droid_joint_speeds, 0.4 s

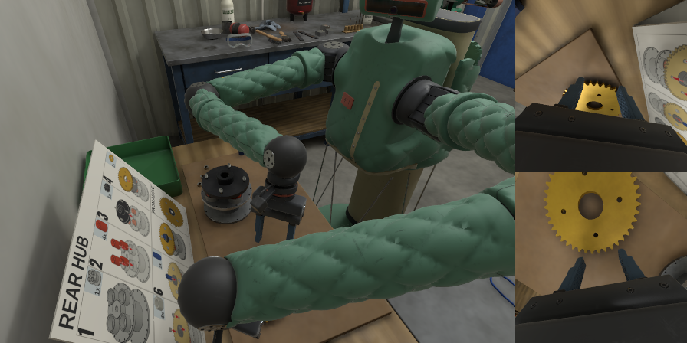R joints 87 3 -80 99 -106 90 54, 655 303 54, 22 19 -96, 65 -76 0, 60. L joints -54 130 42 88 -51 80 63, 799 429 54, -22 -19 -96, 66 -76 0, 60. Torso joints 513. Camera 882 673 616, -35 -69 -63, -89 47 -1

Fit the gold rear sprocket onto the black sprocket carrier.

[0.00, 0.00, 0.00, 0.00, 0.00, 0.00, 0.00, 0.45, 0.00, 0.01, 0.00, 0.00, 0.00, 0.00, 0.00, 0.45, 0.000]
